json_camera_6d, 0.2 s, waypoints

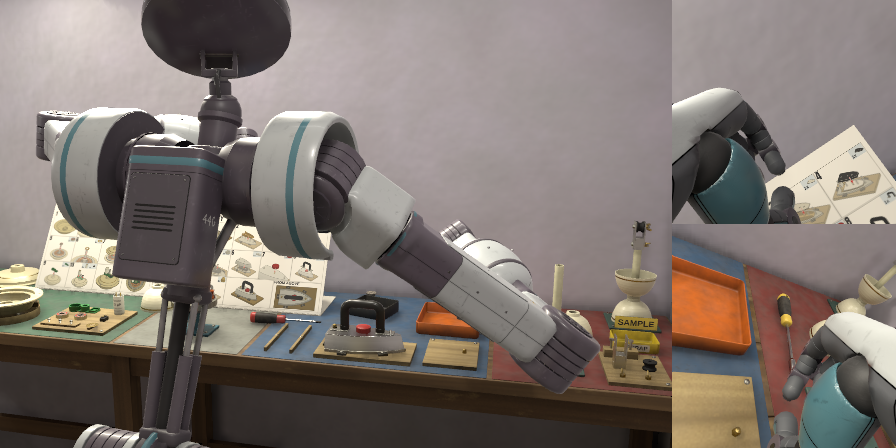R 339 232 1743, 3 97 24, 69 -19 69, 6, tips 24 38 132, 27 74 133, 9 54 92. L -163 -72 2053, 11 85 52, -29 53 -80, 5, tips 25 -40 134, 26 -77 136, 9 -54 92. Base. Camera 677, 0 -98 -20
{"right": {"position": [0.339, 0.232, 1.743], "rotation": [-0.720, -0.141, 0.679, 0.693, -0.193, 0.695], "gripper": 0.006, "thumb": [0.024, 0.038, 0.132], "index": [0.027, 0.074, 0.133], "middle": [0.009, 0.054, 0.092]}, "left": {"position": [-0.163, -0.072, 2.053], "rotation": [0.949, 0.064, -0.309, -0.295, 0.529, -0.796], "gripper": 0.005, "thumb": [0.025, -0.040, 0.134], "index": [0.026, -0.077, 0.136], "middle": [0.009, -0.054, 0.092]}, "base": [0.000, 0.000, 0.000]}

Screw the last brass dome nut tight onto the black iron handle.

{"right": {"position": [0.337, 0.263, 1.750], "rotation": [-0.721, -0.138, 0.679, 0.693, -0.167, 0.701], "gripper": 0.003, "thumb": [0.024, 0.040, 0.132], "index": [0.027, 0.075, 0.134], "middle": [0.009, 0.054, 0.093]}, "left": {"position": [-0.163, -0.073, 2.052], "rotation": [0.948, 0.064, -0.310, -0.296, 0.531, -0.794], "gripper": 0.005, "thumb": [0.025, -0.039, 0.134], "index": [0.026, -0.077, 0.136], "middle": [0.009, -0.054, 0.092]}, "base": [0.000, 0.000, 0.000]}
